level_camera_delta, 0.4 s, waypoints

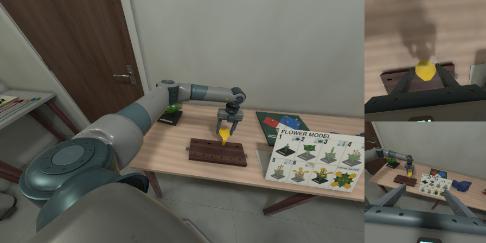R 466 35 -79, 4 62 78, 100 -2 -4, 128. L 265 589 507, -1 100 -5, 99 0 -14, 73. Base. Head 39 44. Camera 1514, 0 70 72, 100 0 0

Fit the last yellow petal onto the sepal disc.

R500500500500500500500 L500497500500500500494
